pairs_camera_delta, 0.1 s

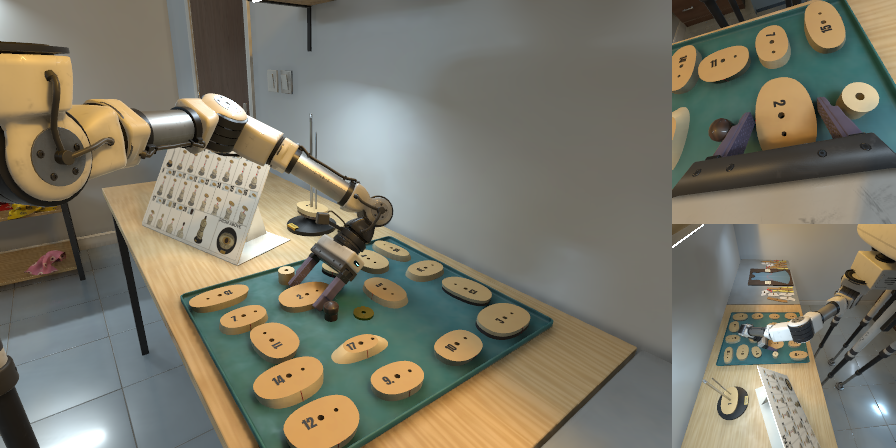R -60 141 791, -64 75 -18, -57 -32 76, 88. Base. Camera 447, 2 -93 -37

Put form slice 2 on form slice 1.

position x=+0 y=+2 z=+1 rotation rx=+0.1 ry=+0.0 rz=-0.2 grip=-17 | base forward=+0 left=+0 turn_left=+0.0
